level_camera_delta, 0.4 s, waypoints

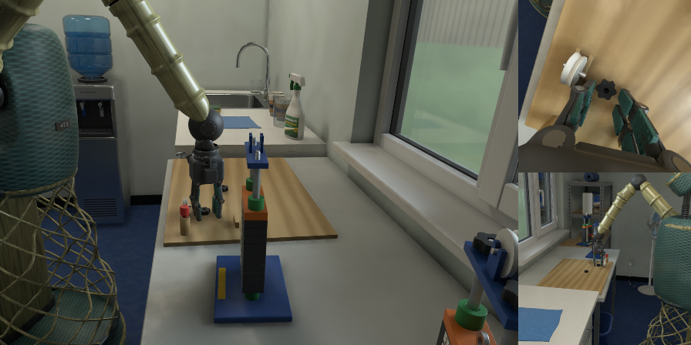R -120 461 937, 0 100 -1, 93 0 37, 41. Base. Camera 494, 1 35 94, 100 -4 0

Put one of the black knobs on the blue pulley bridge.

R500500500500500500476 B500500500
